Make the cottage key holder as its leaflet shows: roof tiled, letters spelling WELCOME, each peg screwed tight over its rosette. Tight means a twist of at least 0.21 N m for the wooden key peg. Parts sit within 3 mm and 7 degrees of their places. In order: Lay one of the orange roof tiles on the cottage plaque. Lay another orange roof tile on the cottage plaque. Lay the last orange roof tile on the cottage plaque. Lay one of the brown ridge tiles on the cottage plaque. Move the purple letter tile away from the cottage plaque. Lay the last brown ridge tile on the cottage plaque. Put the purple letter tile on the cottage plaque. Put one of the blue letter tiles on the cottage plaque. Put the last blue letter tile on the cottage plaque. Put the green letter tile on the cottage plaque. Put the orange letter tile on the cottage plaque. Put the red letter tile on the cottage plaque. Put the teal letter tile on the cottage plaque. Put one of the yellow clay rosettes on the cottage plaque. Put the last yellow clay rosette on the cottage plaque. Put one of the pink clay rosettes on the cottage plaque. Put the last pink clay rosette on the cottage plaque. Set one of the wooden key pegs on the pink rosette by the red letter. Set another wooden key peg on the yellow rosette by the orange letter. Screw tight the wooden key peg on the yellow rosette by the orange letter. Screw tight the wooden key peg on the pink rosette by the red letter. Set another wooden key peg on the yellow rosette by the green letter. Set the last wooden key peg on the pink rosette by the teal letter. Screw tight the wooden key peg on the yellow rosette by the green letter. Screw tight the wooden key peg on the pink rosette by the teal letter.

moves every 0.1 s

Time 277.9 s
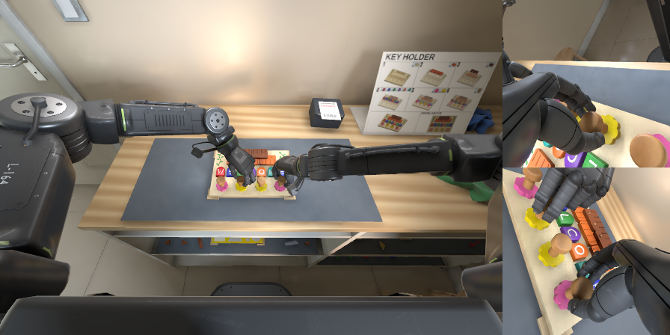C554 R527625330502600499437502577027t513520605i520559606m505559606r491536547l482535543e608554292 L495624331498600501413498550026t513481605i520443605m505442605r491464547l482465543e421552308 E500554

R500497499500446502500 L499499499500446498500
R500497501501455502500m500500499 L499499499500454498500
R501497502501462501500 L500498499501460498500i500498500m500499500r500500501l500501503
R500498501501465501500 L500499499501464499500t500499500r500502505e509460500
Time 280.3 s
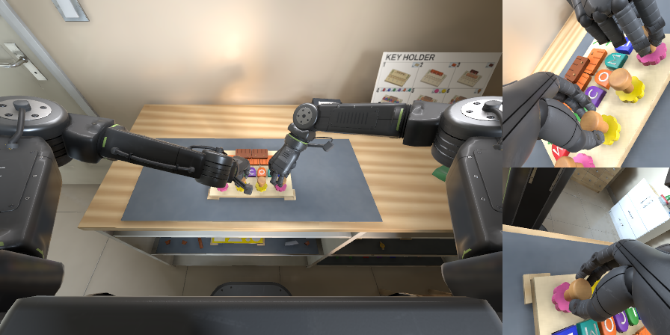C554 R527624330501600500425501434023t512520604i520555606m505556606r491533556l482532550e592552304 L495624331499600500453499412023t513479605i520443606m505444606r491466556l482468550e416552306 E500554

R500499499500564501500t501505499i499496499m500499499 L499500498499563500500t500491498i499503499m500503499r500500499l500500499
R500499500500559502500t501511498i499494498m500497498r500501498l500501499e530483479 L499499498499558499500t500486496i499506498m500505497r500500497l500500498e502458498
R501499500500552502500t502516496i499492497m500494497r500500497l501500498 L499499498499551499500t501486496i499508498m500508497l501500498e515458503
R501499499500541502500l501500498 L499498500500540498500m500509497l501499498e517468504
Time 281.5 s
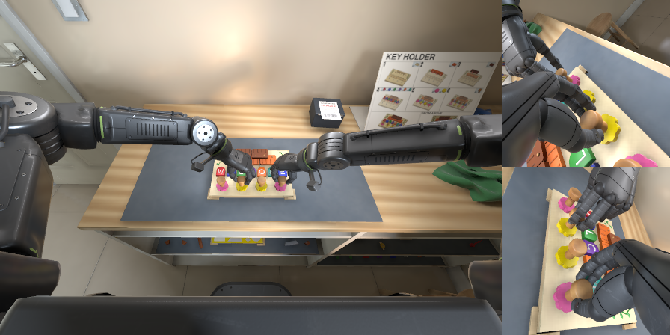C554 R527624330501600499414501551020t510523604i520555605m505556605r492534550l482534544e608545293 L495624331499600500401499517021t514477605i520444605m505443605r492466549l482467544e414550305 E500554

R500499500502552500500 L500499498500551500500e529523513
R500499500502560500500 L500499499499558499500e541515517
R500499500502564501500e479526517 L500499499499562499500e550506518
R500499500502552501500 L500498499499551499500
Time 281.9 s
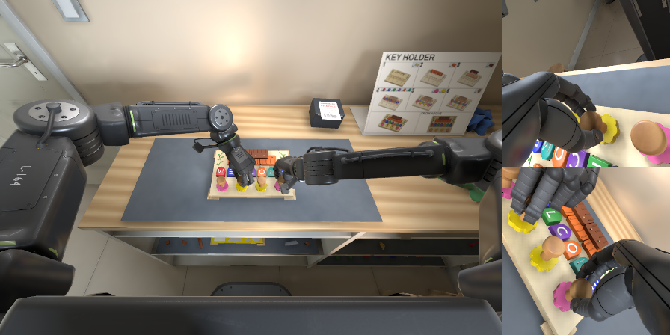C554 R527624330500600499468501595020t511523604i521555605m505556605r492534548l482534544e607556293 L495624331500600500435500576021t513477605i520444605m505444605r492465548l482466543e424556309 E500554

R500499500502532501500r500501499l500501499 L500498499500532500500
R500499499501514500500
hold
Rt503511497i499493498m500497499r500501499
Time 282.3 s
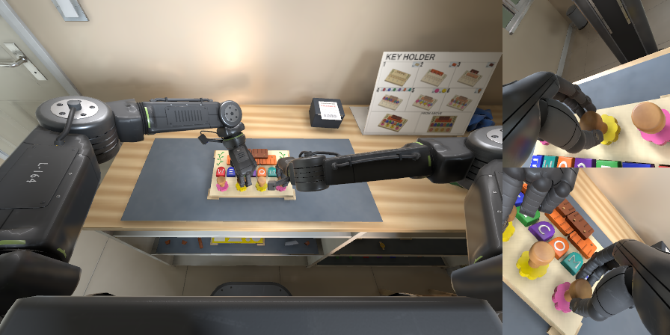C554 R527624330500600500487500599020t512522605i520555605m505556605r492535547l482535543e603559296 L495624331500600500451500587021t513477605i520444605m505444605r492465548l482466543e431556311 E500554

Rt503510498i499494499
hold
hold
Ri498493498 L500498498
R499499498
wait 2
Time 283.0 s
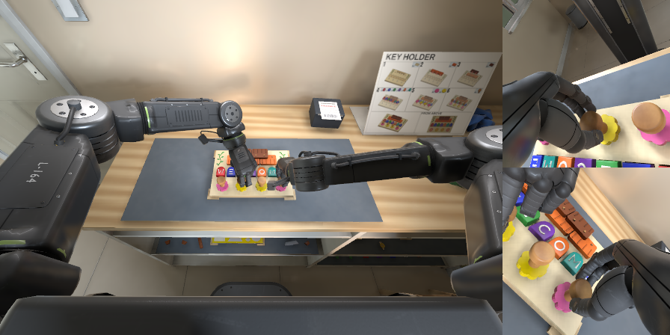C554 R527624330500600500486500599021t512522605i520555606m505556605r492536547l482535543e603558296 L495624331499600500451500587021t513478605i520445605m505444605r492465548l482466543e431556311 E500554

R500499498500496500500t502506498i499496498m500498499 L499498498500495499500t500491498i499504499m500504499r500499499e496497499
R500499499500488500500t500501500i500499500m500499500 L499498498500487499500t500498500i500501500m500501500r500500499
R500499499500468500500t500499500i500501500m500501500 L499498498500468499500t500501500i500499500m500499500r500501500
R500499498499449499500t500498500i500501500m500501500e519477485 L500498498500450500500t500501500i500498500m500499500r500500501e463491488
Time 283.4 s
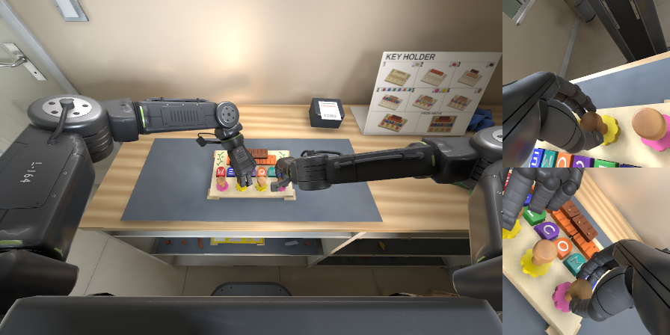C554 R527624330500600500474500597023t512521605i520556606m505557606r492536547l482535543e605557295 L495624330500600500440500580023t512479605i520444606m505443606r492465547l482466543e427555310 E500554

R500500498499438500500t500498500i500502500m500502500 L500499498500440500500t501501500i500497500m500498500
R500499498500438501500t500497500i500502500m500502500 L499499498500439500500t501502500i500497500m500497500e464479486
R501498500500446502500t500497500i500503500m500503500e496462503 L499499498500446499500
R501497502501455502500i500502500m500502499e492475506 L500498499500455498500i500498500r500501500l500500501
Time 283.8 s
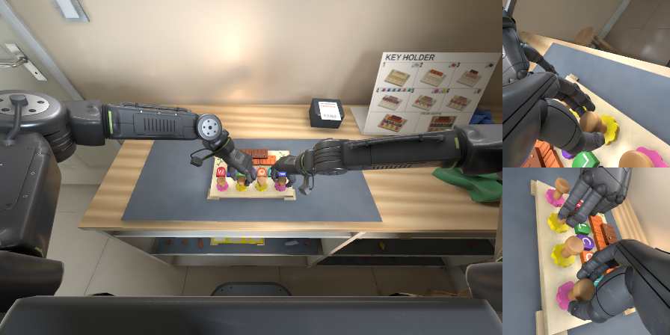C554 R527625329502600499419502559029t512518605i520559606m505561606r492536547l482535543e608547293 L495624330499600500404499527028t513481605i520441605m505440606r492465548l482466543e416549306 E500554

R501497503501463501500e494490505 L500499499500461499500i500499500r500501503l500502502
R500498502501467501500i500501500m500499500r500499502l500499502 L500499499501466499500r500501504l500501504e508463500
R499498500500470501500t500501500r500499503l500499503 L500499499501470500500e517459502
R499499499500473501500t501501500i500500499r500498506l501498505 L499499498500474500500e519464502
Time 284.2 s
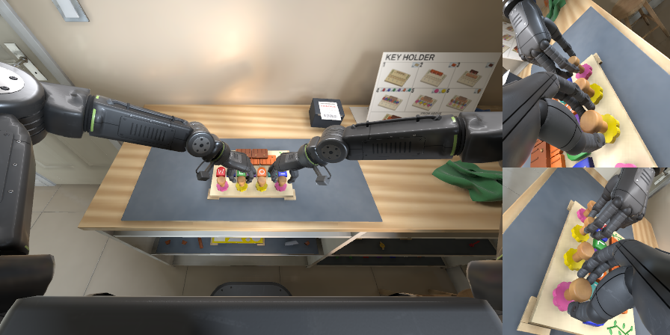C554 R528624330501600500403501523031t512517605i520561606m505561605r492535548l481535544e607545294 L495624331499600500401499486030t513482605i520440605m505440606r492466552l482467547e417537306 E500554

R499499499500473501500r500500504l500499503 L500499496499475500500r500500502l500500501e502491499
R499499499500467501500m501499500r500500502l500500502 L501499496499469499500l500500501e478527494
R499499499500458500500r500500502l500500501 L501500497500459500500r500500502l500500501e469553492
R499499499500447500500l500500501 L499499502502446500500r500500502l500500501
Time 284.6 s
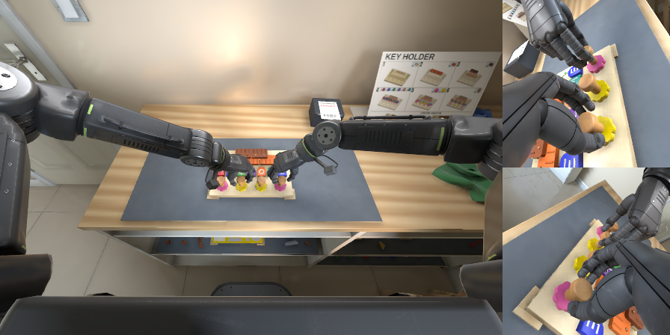C554 R527624330501600500401501488030t513518605i520561605m505560606r492535553l482534548e605551296 L495624329499600498411498455030t513482605i520440605m505439606r492466554l482467548e413540305 E500554

R499499498500437500500l500500501e464515525 L498498504503436500500l501500502e493552499
R499499498499430501500r500500502l500500501e453507530 L499497503503429499500m500502499e515539508
R499499499499436501500l501499502e449496530 L500497501503435499500e530521515
R499499499499456500500 L500497500502456499500
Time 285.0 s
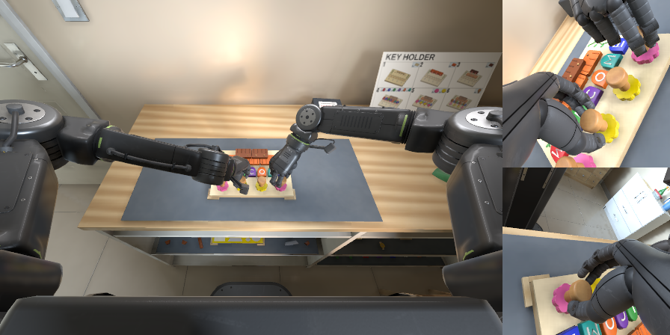C554 R527624330500600500427500432029t513518605i520561605m506560606r492534555l482533549e593555304 L495624330500600498455498411030t513482605i520440606m505439605r492466555l482467550e415554306 E500554

L500498499502477500500
hold
hold
hold
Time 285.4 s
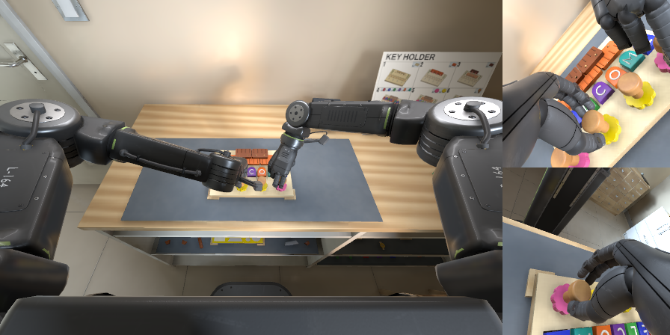C554 R527624330500600499449500414029t513518605i520561605m506560606r492534555l482533550e588553306 L495623330501600500482500402030t513482605i520440605m505440605r492466555l482467550e419554307 E500554

hold
hold
L500500499
L500501499
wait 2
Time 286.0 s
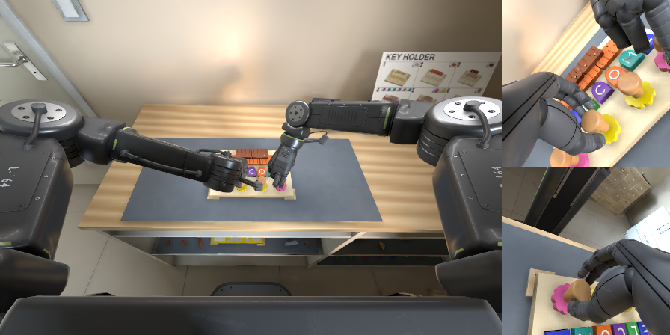C554 R527624330500600500449500414029t513518605i520561605m506560606r492534555l482533550e588553306 L495624330500600500482500402030t513482605i520440605m505440605r492466555l482467550e419555308 E500554

hold
R500499499501502500500t500502500m500498500 L500499500499503500500t500497500i500502500m500501501
R500499499501508501500t500505500i500494501m500494500 L500499500499509500500t500494500i500506500m500504501e495494498
R500499500501526501500t500505500i500491501 L500499500499526500500t500494500m500505500
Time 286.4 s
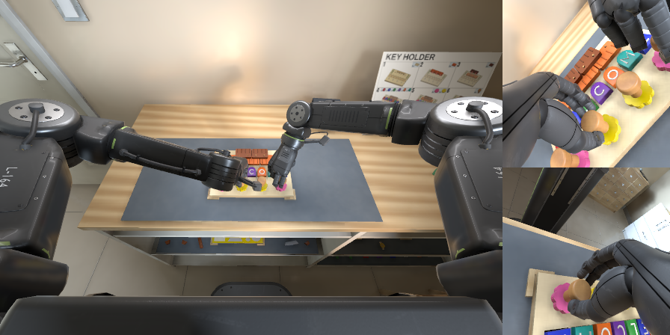C554 R527624330500600500445500417024t513520605i520558606m506556606r492534555l482533550e588553306 L495624331500600499477499403024t513479605i520443606m505442606r492466555l482467550e419554307 E500554

R501500500500545500500t500501500i500495500m500494500e531495483 L500500499500545500500t500494500i500506500m500506500e478481491
R501500499500559500500t500503499i499498499m500498499 L499500499500559500500t500496499i500502499m500502499
R501499499500564500500t501508498i499497498m499496498r500500499l500500499e538486476 L499500498500564499500t500491497i499505498m500503498r500500499l500500499e492459494
R501499500500558501500t502514497i499494498m499493497r500500497l500500498 L499500499499558499500t500487496i498507498m500506497r500500497l500500498e504459499
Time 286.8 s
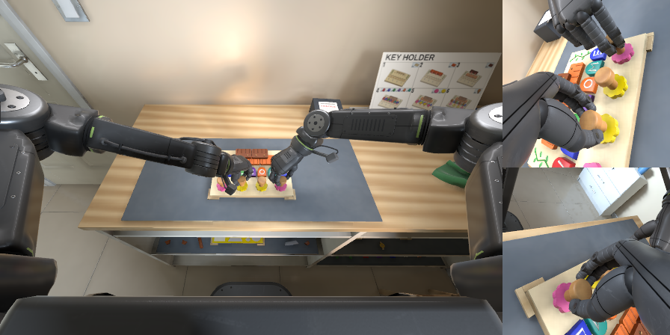C554 R527624330502600500407502464022t512521604i520555605m505556606r492534555l482533550e599551300 L496625330499600499424498435021t513477604i520443605m505442605r492466555l482467549e413546305 E500554

R501499500500550502500t502515496i499493498m499492497l501500498 L499499499499549498500t501487496i498509498m500508497e518458504
R500499499500541502500t502513497l501500498 L499498500500539498500l500500498e521466505
R500499499501533501500r500500498l501500498e507483493 L500498501501530498500r500500498l500500498e513486504
R500498499501527501500r500500498l500500498e503487496 L500498501501525499500r500500498
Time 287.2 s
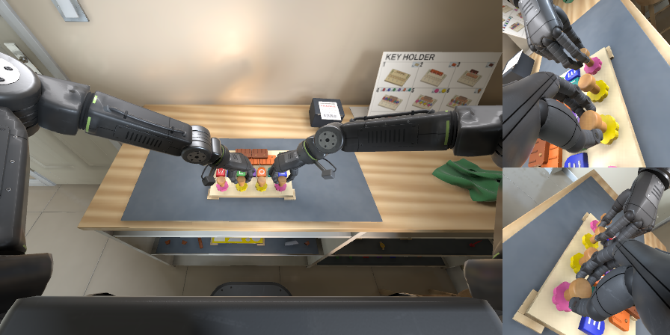C554 R527624331500600500400500510020t513523604i521556605m505556606r492534552l483533547e604544296 L495624331500600499404499473021t513477604i520444606m505443605r492466552l482467547e417535306 E500554

R500499499500526500500r500500498l500500498e502490497 L500498500501525499500i499508498r500500498l501500498
R500499499500525501500e504494496 L500499499500526499500
R499499498500526500500m500492497r499500498l500500498e508503494 L500499499500527499500t499487496r500500498l500499498
R499499498500528500500e511517492 L500499498500529499500
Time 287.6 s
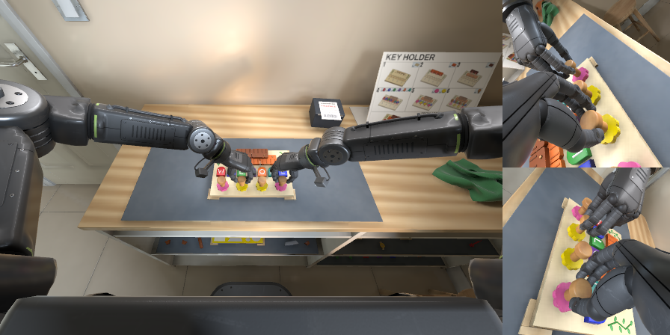C554 R528624330500600500407500537020t512523604i520555605m505556606r492534550l482533545e606542294 L496624331500600499400500501021t514477604i520444606m505444605r492466550l482466545e414545305 E500554

R499499498500533500500 L500499498500533500500
R500500498500542500500r500501498l500501499 L500498498500541500500t498487496r499499498l500499498
R500499499501551500500 L500498499500550499500e525523511
R500499500501559501500 L500499499500557499500e538516516
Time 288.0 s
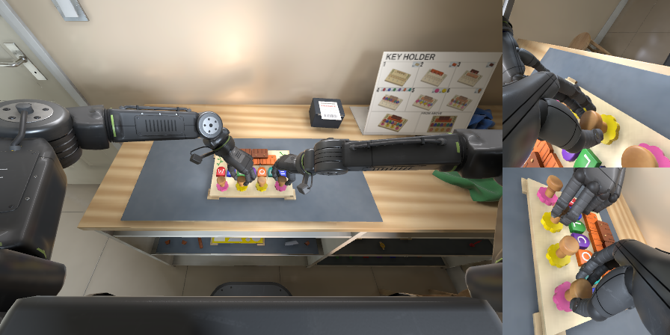C554 R527624330501600499434502575020t512523604i520555605m505556606r492535548l482534544e610551291 L495624331500600499411500546021t513477604i520444606m505443605r491466547l482465543e416554306 E500554

R500499500502564501500e482529514 L500499499500562499500e548508518
R500499500502556501500 L501498499500554499500r500499500e546501516
R500499499502537500500 L501498499500536500500
hold
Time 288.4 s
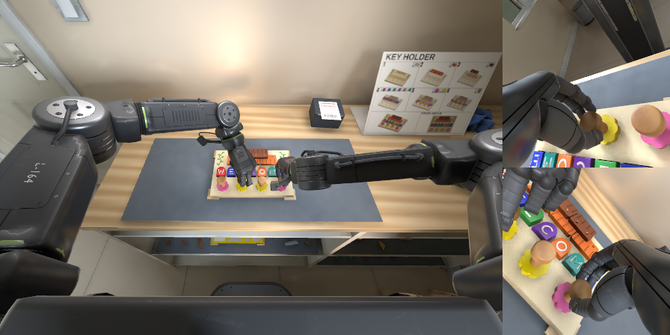C554 R527624330499600500484500599020t512522605i520555605m505555605r492535548l482534543e604559295 L495624331501600499449501586021t513477604i520445606m505444605r491465547l482465543e429556311 E500554

hold
hold
R500499498500500500500
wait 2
L500498498
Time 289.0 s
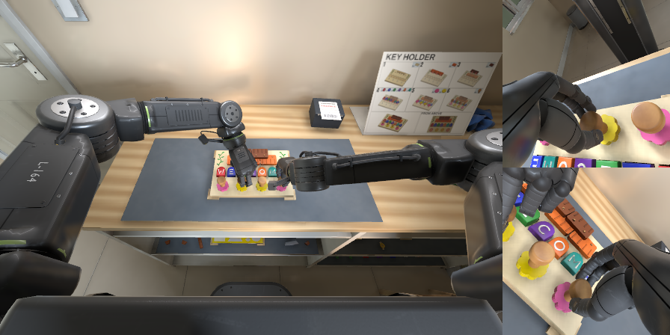C554 R527624330500600500486500599020t512522605i520555605m505555605r492535548l482534543e604559296 L495624330500600500451500587021t513477604i520445606m505444605r491465547l482465543e431555311 E500554

L500497498m500506498r500499499
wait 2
R500499499500495500500t501507498i499497499m500496498 L500497498500495500500t500493498i500503499m500503499
R500499499500487500500t499500500i500499500m500499500 L500498498500488500500t501500500i500499500m500500499
R500499499499468499500t500499500i500501500m500501500e515486490 L500498498501470500500t500501500m500499500r500501500e476495492
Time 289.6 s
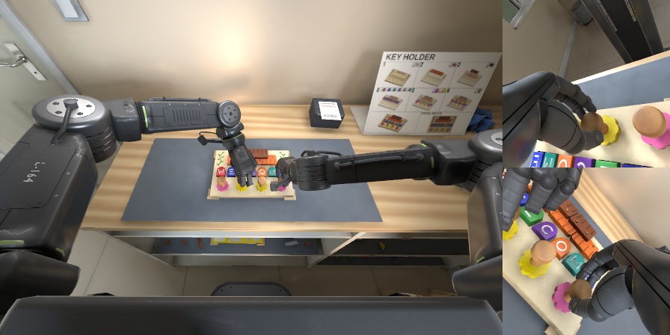C554 R527624330500600500478500598022t512521605i520556605m505556606r492535548l482534543e604559295 L496624330500600500444500583023t513479605i520444605m505444605r492464547l482465543e430555311 E500554

R500500498499450499500t500499500i500502500m500502500 L500499498501453500500t500501500i500498500m500498500
R500500498499439500500t500498500i500502500m500502500e515468489 L500499498501443500500t500501500i500497500m500497500e459486485
R500499498500438501500t500497500i500502500m500502500 L500499498500442499500t500502500i500497500m500497500
R500497500500446502500i500502500m500502500e496464503 L499499498500448498500e474477489
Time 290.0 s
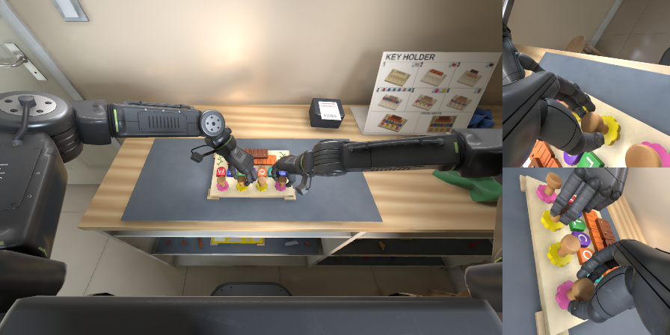C554 R528625330502600499424502565028t512519605i521559605m505560606r492535548l482534543e609551292 L496624331499600500407499537028t512481605i520441606m505440605r492465547l482465543e418551307 E500554

R501497501501455502500e494477505 L499499498500456498500i500498500r500500501l500500501
R500497502501462502500m500500499e495495504 L499499498500462499500r500501503l501502502
R500498501501465501500r500500501l500500501 L500499499500466500500r500501506l500502504e505465499
R499499500500470501500r500498503 L500499499500472500500m501500500l500501503
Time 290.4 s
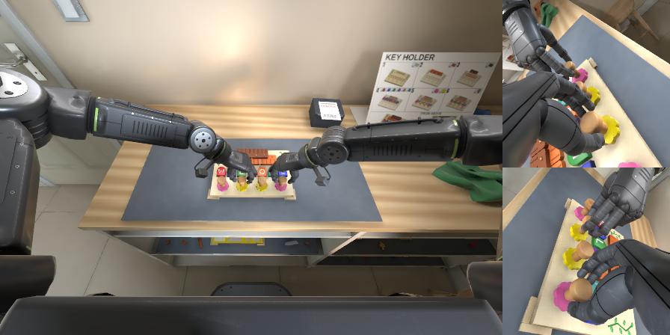C554 R528624331501600500405501531030t512518605i521560605m505560605r492535548l482534544e608546293 L496624331499600500400499499030t512482605i520440606m505440605r492466550l482467545e416541306 E500554

R499499499500475501500t500501500r500499505l500499504 L500499499500477499500l500499503e517467502
R499498499500479501500r500500503 L500499500501480500500r500500502l500500503e524466503
R499499499500479501500i499500500r500499503 L501500496499482500500r500500502l500501503e514482502
R500499499500475500500r500500502 L501499495499478500500e482522496
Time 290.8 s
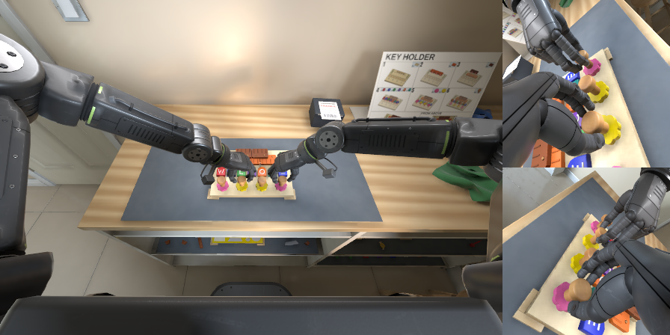C554 R527624331500600500400500501029t512519605i520560605m505561605r492533553l482533547e607550294 L496624331499600500404499472030t512482605i520439606m506440605r492466554l482467549e421530306 E500554

R499500499500468500500l501500501 L500499496499471500500r500500502e462552491
R499499499500456500500r500500501l501500501 L498499500501457500500r500500501e463564490
R498500499500443500500r500500502l500500501e466514524 L497498504502445500500
R499499499500433500500l500500501e456507529 L499498503503435499500
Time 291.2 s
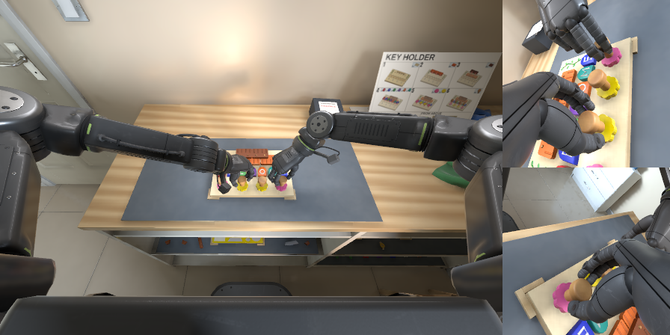C554 R528624331501600500412501453029t512519605i520560605m505561605r492533555l482533549e602555298 L496624330499600498427498432030t512482605i520439606m506438605r492466555l482467550e412547304 E500554

R500499499500432501500l500500501e447493533 L500497502503434499500e519534509
R499499499499449500500l500500501 L500498500503451499500
R500498499 L500498500502472499500
R500499499500489499500
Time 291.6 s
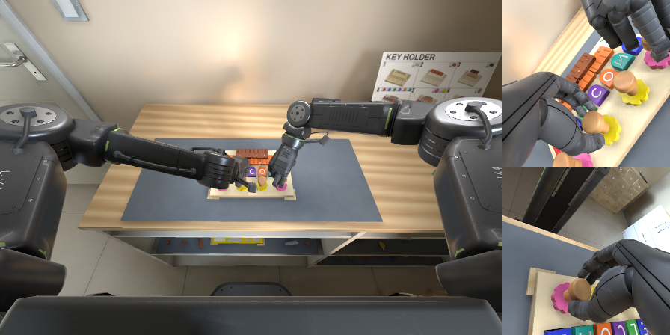C554 R528624330500600499449499414029t512519605i520560605m505561605r492533556l482533550e588553306 L496623330501600500471500404030t512482605i520439606m506440605r492466555l482467550e416555306 E500554

hold
hold
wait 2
R500499499
L500501499
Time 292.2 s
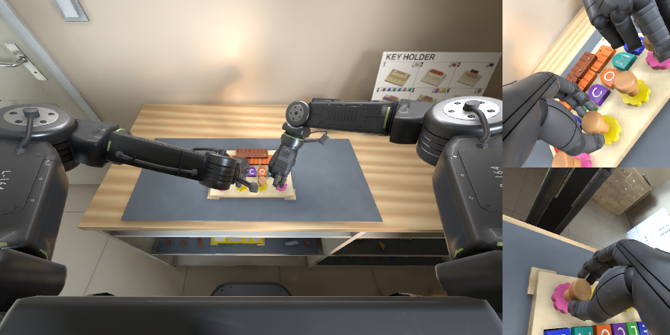C554 R528624330500600500450500414029t512519605i520560605m505561605r492533556l482533550e588553307 L496623330501600500472500404030t512482605i520439606m506440605r492466555l482467550e416556306 E500554

hold
hold
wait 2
R500499499500503500500t500506500i500494500m501495500 L500499499500503501500t500495500i500506500m500505500
R500499499500509500500e503497499 L500499499500509501500
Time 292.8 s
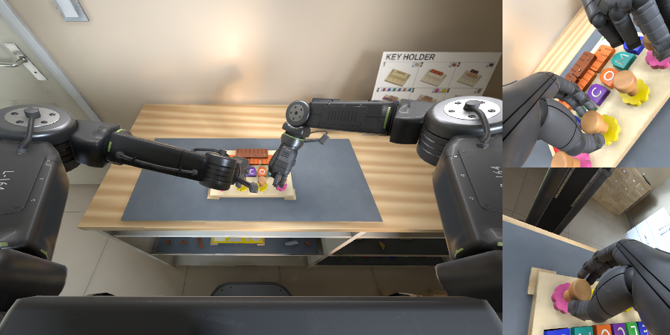C554 R528624330500600500449500414027t512520605i520559606m505560605r492533556l482533550e588553306 L496624330500600500471500404028t512481605i520441606m506441605r492466555l482467550e416556306 E500554

R500500499500526500500i500494500m500495500 L499500499499527501500t500495500i500506500m500505500
R500500498501544500500t500500499i500499500 L499500499499545501500t500499500i500502500m500501500e482477492
R500500498501557500500t501506498i500496499m500498499e539492478 L499500498499558500500t501495499i499504499m500502499
R501499499500560500500t503512497i499494498m500496498r500500498l501501498 L499500498499562499500t501490497i499507498m500505498r500500498l501499498
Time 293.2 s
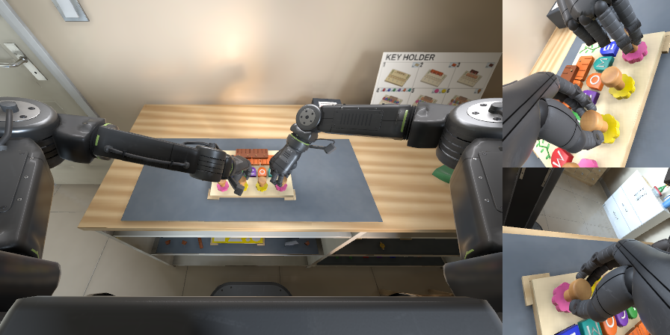C554 R528624330501600501420501440023t511521604i520556606m505556605r492533556l482533550e596551302 L496624330498600499436498423023t513478605i520443606m505442605r492466555l482467550e412550304 E500554

R501499499500553501500t503516496i499492498m500495498e528485480 L499499498499555498500t501487496i499509497m500508497e512455503
R500499499500544502500m500494498r500500497 L499498500500544498500r500500497e518461505
R500498498500534502500t503513497l500500498 L499498501501533498500l500500498e513480504
R500498498500529501500i498491497r500500498 L499498501501528499500r500500498
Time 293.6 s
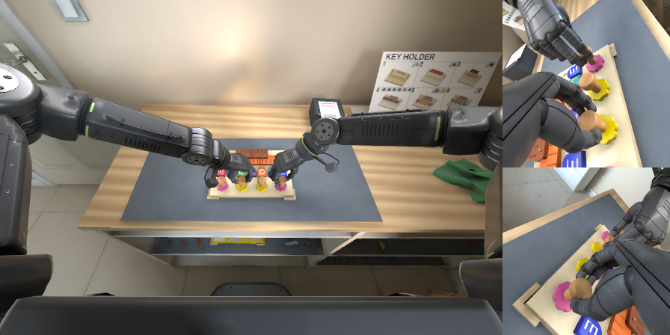C554 R528624330500600500401500489021t512523604i521556606m506557605r492533553l482534547e603546297 L495624330499600499405499468021t512476604i521444605m506442605r492466553l482466547e415537305 E500554

R500499499500528500500r500500498l500500498e503484496 L500498500501528499500r500500498l500500498
R499499499500530499500e500482498 L500498499500531499500i498508498r500500498
R499499499500530500500r500500498l500501498e498482499 L500498499499532499500
R499499498500529500500e499487499 L500498499499531499500t499489497r500500498l500499498
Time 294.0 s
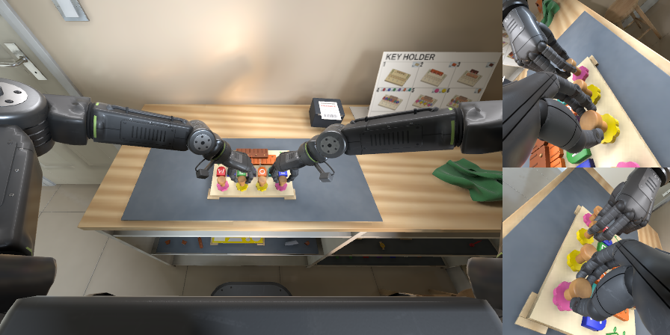C554 R528624331501600500402501522021t512523604i520556605m506557605r492533551l482534545e604540296 L496624331499600500400499500021t514477604i520444605m506443605r492466550l482466545e414546305 E500554

R499499497500529501500r500500498l500501498e508504494 L500498499499531499500
R499499497500531500500 L500498498500533499500
R499500498500538500500 L500499498500539500500t499488497r500499499l500499499
R500499499501546500500t504513497r500501499 L500498499500546500500e529517512
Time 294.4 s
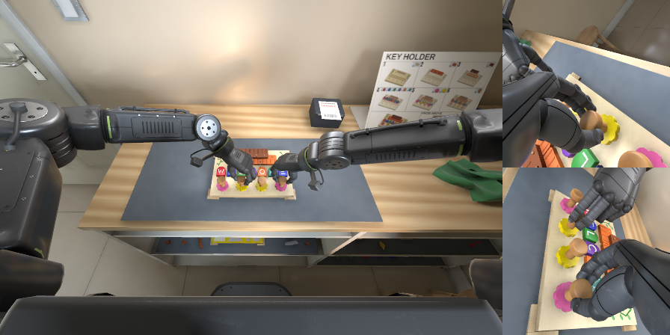C554 R528624330501600499415501553021t511523604i520556605m506557605r492533549l482535543e607543293 L495624330499600500407500537021t513477604i520444605m506443605r492466549l482465544e416554306 E500554

R500499500501555500500 L500499499500555500500e541509516
R501499500502558501500 L500499499500558499500i499507498r499499499e547501517
R500499500502545501500 L501498499500544499500
L501498499500525500500
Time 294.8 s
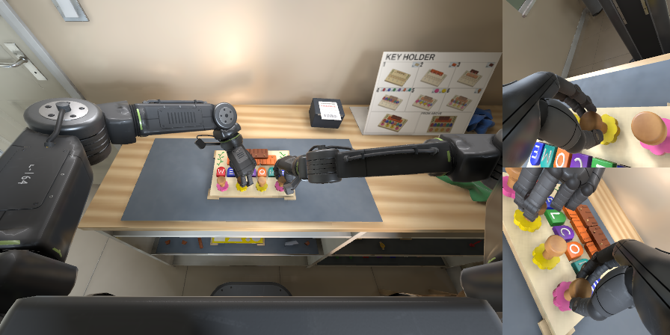C554 R528624330500600499459501591021t512523605i520556605m506556605r492534548l482535543e607555293 L495624331500600500443500582021t513477604i520445605m506444605r491465548l482465543e428556311 E500554

R500499500501511500500r500501499
L500499498500503501500
hold
hold
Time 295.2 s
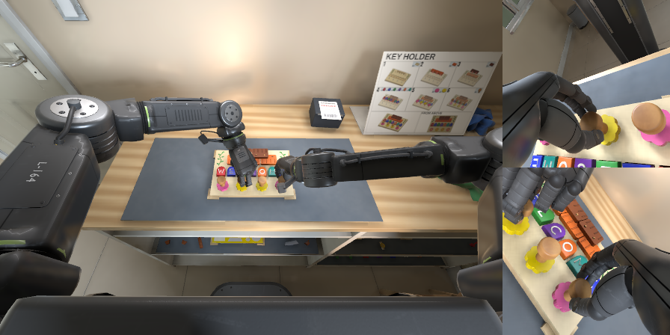C554 R528624330500600500468500595021t512522605i520555605m506556605r492535547l482535543e606556294 L495624331500600500450500587021t513478605i520445605m506444605r491465548l482465543e431555311 E500554

R500499499t504514496r499501499
R500499499500497500500t502507498i499496499m500497499r500501500 L500499499500497500500t499493498i499503499m500503499
R500499499500493500500t499500500i500499500m500500501r500499500 L500499499501492500500t500499500i500499500m500499500
R500499499500481500500t500499500i500501500m500501500r500499500 L500499499501480500500t500501500e484496495
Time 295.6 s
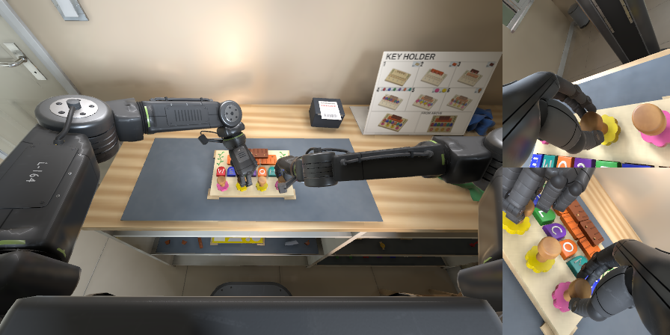C554 R528624330500600500466500594021t513522605i520556605m506556605r492536547l482535543e607556294 L495624331500600499449500586022t513478605i520445605m506444605r491465548l482465543e430555311 E500554

R500500498500465499500t500499500i500502500m500502500 L500499499501462500500t500501500i500498500m500498500
R500500498500453499500t500498500i500502500m500503500 L500499499500449500500t500502500i500498500m500498500e463489487
R500500498500448500500t500497500i500503500m500503500 L499499499500444499500t500502500i500497500m500497500
R499498499500452501500m500503500e497470503 L499499499500448499500m500499500e469481489
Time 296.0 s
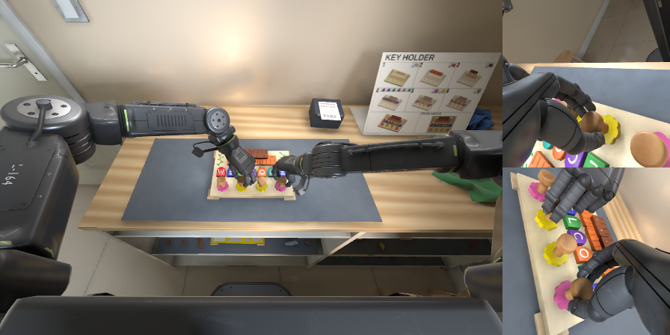C554 R528625330502600499428502570028t513519605i520559606m506560606r492535547l482535543e609550292 L496625331499600500415499552027t513481605i520442605m506441605r491465548l482465543e420553308 E500554

R500497500500460502500m500502499e493482505 L499499499500456499500i500498500m500499500r500500501l500501502
R500497501501467502500m500500499 L500499499500463499500r501502503
R500498501500471501500m500499500r500500502l500500501 L500499499500467499500r500501505l501502504
R500499500500472500500r500499505l500498504 L500499498501469499500r500501503l500501503
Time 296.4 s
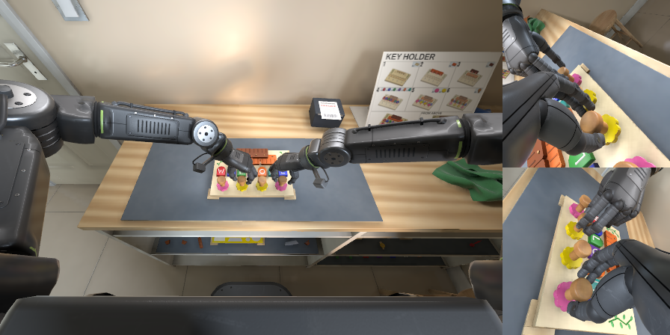C554 R528624330501600500406501535030t513518605i520560606m506561605r492534548l482535543e608544293 L496624331499600500400499509029t513482605i520440605m506440605r492466550l482466545e415545306 E500554

R499499499500472500500t500501500r500499504l500499504 L499499499501469500500r500500502l500500503e512462501
R499499498500472501500l500499502 L499499499501470500500r500500502l500500501e523457503
R499499498500474501500r500501503l500500501 L500499497500473500500l500500501e518469502
R499499498500475501500l500500501 L501499496499475499500r500500502l500500501
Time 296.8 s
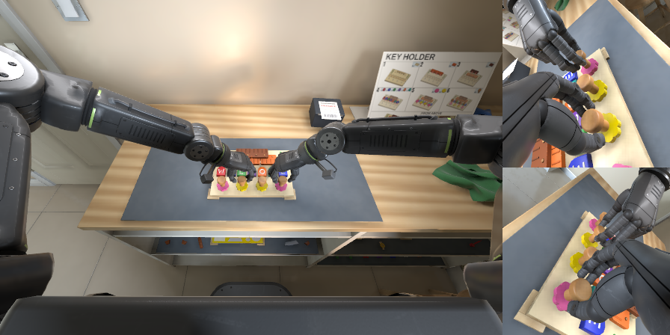C554 R528624330501600500400501505029t513518605i520560606m506560605r492534552l482533547e607549294 L495624331499600501403499475029t513482605i520440605m506440605r492466553l482466548e420532306 E500554

R499500499500471500500r500501503 L501499496499470499500r500500502
R499500499500464500500r500500502l500500501 L500499498500461499500
R498499499500455500500l500500501e486513509 L498499502502449500500l501501501e479554494
R499499499500447500500r500499501l501500501e467509523 L499498503502441500500
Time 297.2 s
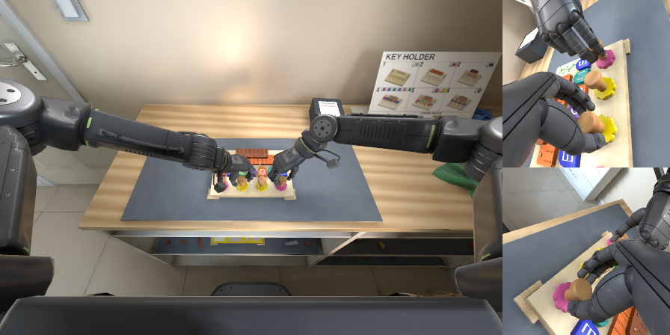C554 R528624330500600500405500468029t513519605i520560606m506560605r492534555l481533548e603554297 L496624330499600498420498440030t513482605i520440605m506439605r492466555l482467549e412545304 E500554

R500499499500442500500l501499502e458503527 L500498502502435500500e516534509
R500500500500441500500e452495529 L501498500502435499500e530522515
R499499500500456500500l500500501 L500498500502452499500e531509514
R499499499500475499500 L500498499502472500500
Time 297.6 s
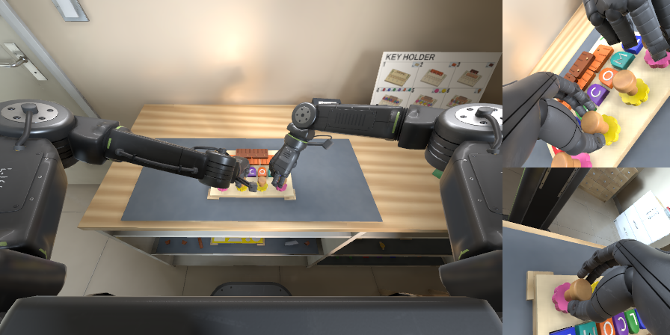C554 R528624330499600500442500418029t513519605i520560606m506560605r492534556l482532550e590554305 L496624331501600499476499403030t513482605i520440605m506440605r492466555l482467550e418554307 E500554

R500498499500490499500
hold
hold
R500500499
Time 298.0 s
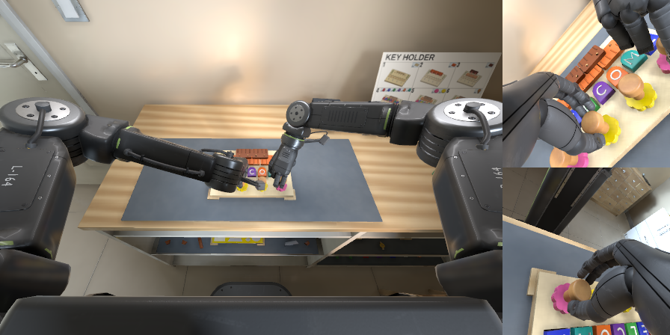C554 R528624330500600500450500414029t513519605i520560606m506560605r492534556l482533550e588554306 L496624331500600500486500401030t513482605i520440605m506440605r492466555l482467550e421554308 E500554

hold
hold
R500500499
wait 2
R500500499500503500500t500506500i500494500m500495500 L500500499500503500500t500494500i500505500m500505500
R500500499500509500500 L500500499500509500500
R500500499500527500500t500506500i500494500m500495500e517497492 L500500499500527500500t500494500i500505500m500505500
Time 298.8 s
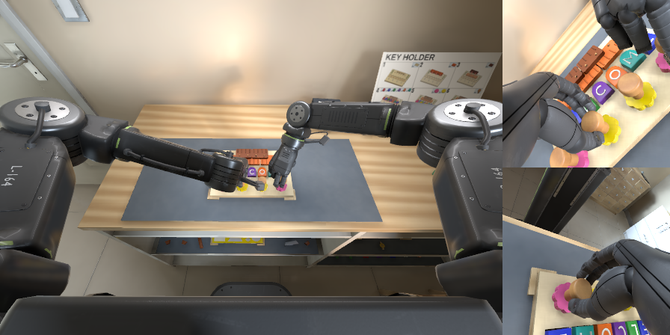C554 R528624330500600500447500415023t513521605i520557606m506557606r492534556l482533550e589554306 L496624331500600500482500402023t513479605i520443605m506443605r492466555l482467550e420554308 E500554

R500500499501545500500t500502499i500498499m500499499 L499500499500545500500t500498499i499501500m500501500e475482489
R500500499501560500500t501508498i499496499m499497499r500500499l500500499 L499500498500560500500t500493498i499503499m499502499r500500499
R500499499500565500500t502513496i499494498m499494498r500500497l500500498 L499500498499565500500t500488496i499506498m499505498r500500497l500500498
R500499499500561501500t503515496i498492498m499493498l501500498e531484479 L499500498499561499500t500486496i499508498m500507497l501500498e500459497
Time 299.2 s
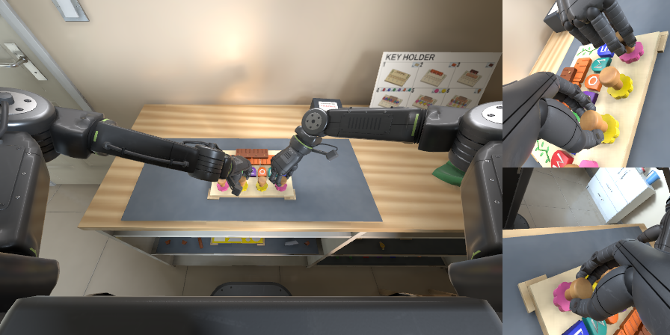C554 R528625331502600501410502457021t511522604i521556606m505557605r492534555l482533549e599551300 L496625330498600500432499427021t513477604i520443605m505443605r492466554l482467549e413547305 E500554

R500498499500553502500r500500497l501500498 L499499498499553498500t500488497l501500498e517454503
R500498499500542502500l501500498 L499498500500541498500m500508497r500500498l501500498e526460506
R500498499500532501500r500500498l500500498e506484494 L500498501501531498500t502489497r500500498
R500499499500527501500e505490495 L500498501501525499500t504489497m500509497r500500498l500500498
